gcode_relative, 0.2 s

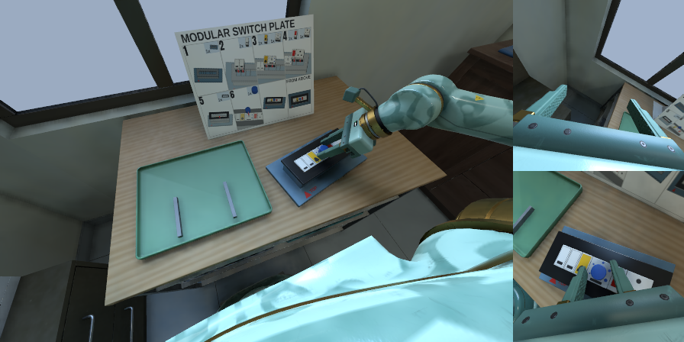R 423 -324 819, 38 38 -85, 71 -71 0, 42. L 386 428 1150, 81 18 -56, 27 -96 9, 110. Base. Head -23 57. Camera 209 -27 1190, 50 -21 -84, -39 -92 0

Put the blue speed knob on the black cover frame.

T1 G91 G1 X0.4 Y0.0 Z10.6 A0.2 B0.5 C0.0 S41.8
